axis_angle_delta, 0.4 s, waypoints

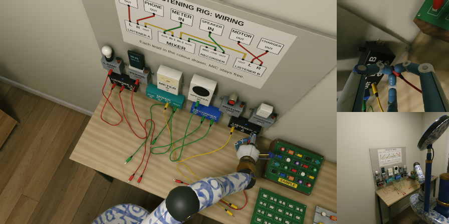R 667 -302 104, 83 1 -55, -55 0 -83, 8, tips 0 -10 132, 12 5 134, -12 6 134. Base. Camera 199 -93 1282, 35 13 -93, 38 -92 1

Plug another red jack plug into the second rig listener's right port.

position: 0.5 0.0 0.3; rotation: -0.39 -0.88 0.27 0.4; gripper: 0.0; thumb: 0.0 0.0 0.0; index: -0.3 -0.1 -0.2; middle: 0.3 -0.1 -0.2
base: 0.0 0.0 0.0
